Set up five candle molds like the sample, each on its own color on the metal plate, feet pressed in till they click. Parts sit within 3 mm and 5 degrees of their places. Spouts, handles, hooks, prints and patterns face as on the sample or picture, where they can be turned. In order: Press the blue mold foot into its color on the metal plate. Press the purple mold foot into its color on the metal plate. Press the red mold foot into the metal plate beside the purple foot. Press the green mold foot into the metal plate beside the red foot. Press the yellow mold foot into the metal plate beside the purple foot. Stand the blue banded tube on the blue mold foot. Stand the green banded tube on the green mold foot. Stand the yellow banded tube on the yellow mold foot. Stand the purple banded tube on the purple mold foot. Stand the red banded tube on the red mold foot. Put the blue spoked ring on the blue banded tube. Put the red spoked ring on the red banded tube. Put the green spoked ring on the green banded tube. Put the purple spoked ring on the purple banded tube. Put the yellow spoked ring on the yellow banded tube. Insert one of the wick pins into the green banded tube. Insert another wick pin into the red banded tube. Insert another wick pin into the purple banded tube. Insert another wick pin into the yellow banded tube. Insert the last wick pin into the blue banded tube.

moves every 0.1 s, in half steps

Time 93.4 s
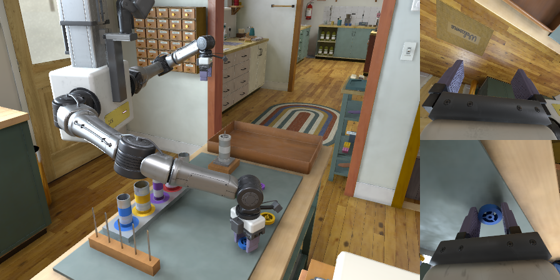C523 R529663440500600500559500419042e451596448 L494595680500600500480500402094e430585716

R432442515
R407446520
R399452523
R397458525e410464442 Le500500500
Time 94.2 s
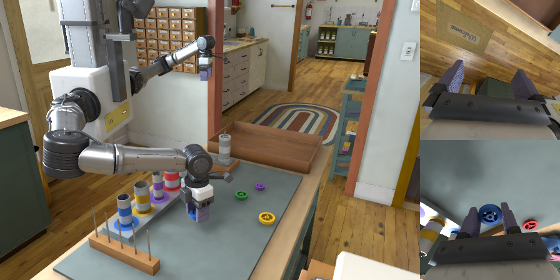C523 R491643448501600500559499419042e414582423 L494595680500600500480500402094e430585716

R395468525
R393470524
R392472526
R392472526
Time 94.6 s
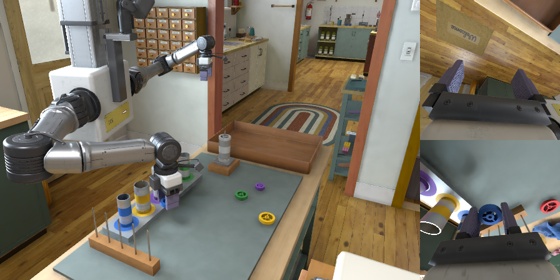C523 R471638453500600499558499419042e395583418 L494595680500600500480500402094e430585716

R392474526
R392478526
R395480525
R409488522
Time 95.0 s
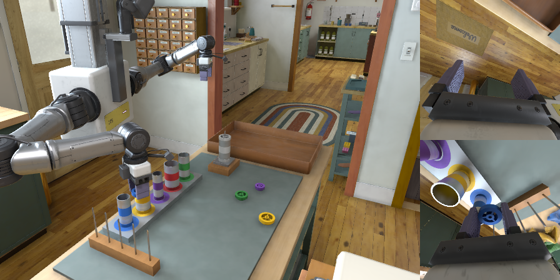C523 R449633458501600499558499419042e376585417 L494595680500600500480500402094e430585716

R428496516
R457506509
R481512504
R496512502
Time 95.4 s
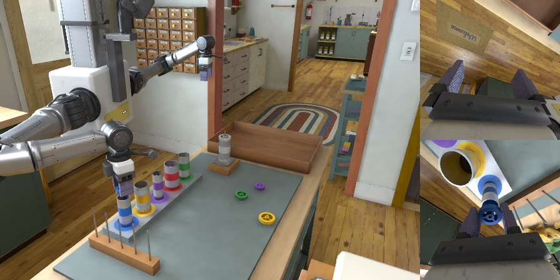C523 R436633461500600500558500419042e366587418 L494595680500600500480500402094e430585716

hold
R500502500
hold
hold
R500508498
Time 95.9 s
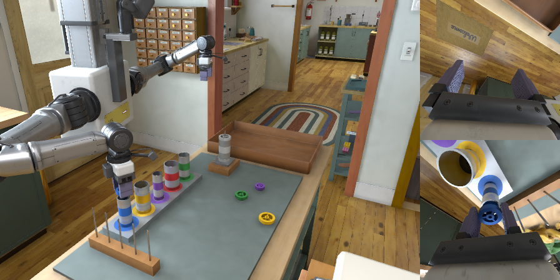C523 R436633461500600500558500419042e366587418 L494595680500600500480500402094e430585716

R498514498
R498516500
R500516500
R502514500
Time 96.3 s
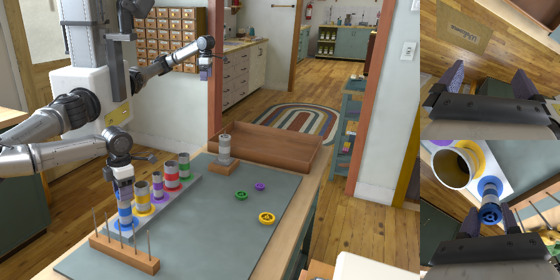C523 R436637461500600500558500419042e366587418 L494595680500600500480500402094e430585716

R500510500
hold
R500502500
hold
hold
R500500500
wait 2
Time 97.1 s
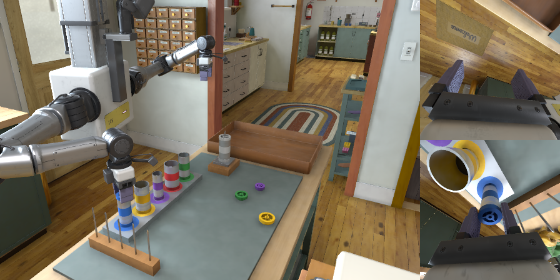C523 R436638461500600500558500419042e366588418 L494595680500600500480500402094e430585716

hold
R500500500500500500514
hold
hold
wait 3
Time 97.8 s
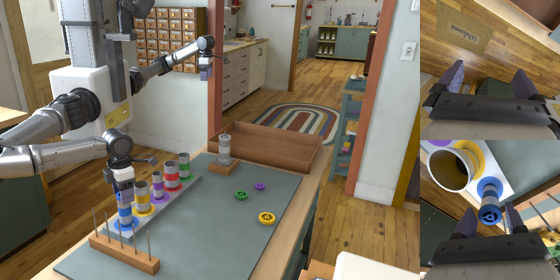C523 R436638461500600500558500419056e366588418 L494595680500600500480500402094e430585716

R500494500
R500478498
R509460487
R529448457
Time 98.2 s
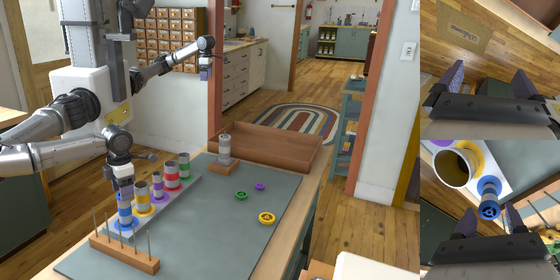C523 R436634460500600500558500419056e366587418 L494595680500600500480500402094e430585716

R546448431500500500509
R556456416
R560468410500500500516
R563476406
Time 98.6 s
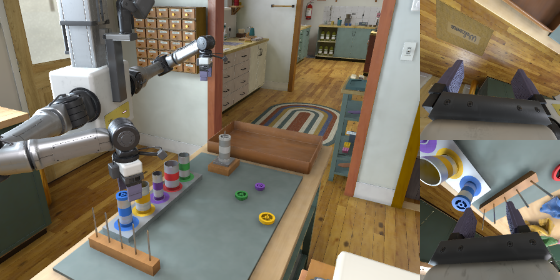C523 R447624444500600500558500419064e370586418 L494595680500600500480500402094e430585716

R563484404500500500511
R563490404
R563498404
R565508405
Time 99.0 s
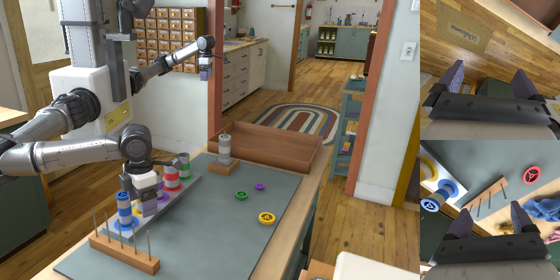C523 R461622424500600501558501419075e380584417 L494595680500600500480500402094e430585716

R563518406e560488503
R561532408
R558548416
R548570427498498500500
